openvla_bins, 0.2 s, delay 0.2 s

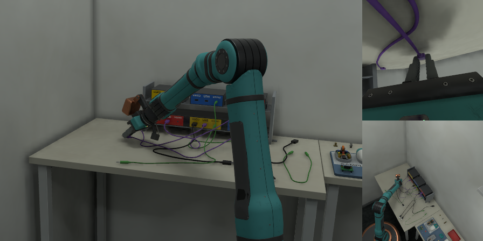R -214 54 1894, -66 49 57, -57 18 -80, 15. Camera 565, 4 -97 -25

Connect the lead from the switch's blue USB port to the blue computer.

150 95 120 128 157 135 0
